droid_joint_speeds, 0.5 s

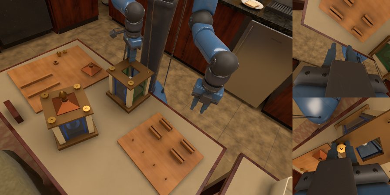R joints -42 -2 106 0 -104 -97, 333 12 194, 0 0 -100, 65 76 0, 23. L joints 21 16 88 0 -104 -21, 502 379 220, 0 0 -100, 1 -100 0, 28. Torso joints 836. Base. Camera 992 280 765, -62 -14 -77, -37 92 13

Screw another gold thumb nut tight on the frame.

[0.00, 0.01, -0.01, 0.00, -0.01, 2.13, 0.83, 0.00, 0.00, 0.00, 0.00, 0.00, 0.00, 0.70, 0.000, 0.000, 0.000, 0.000]
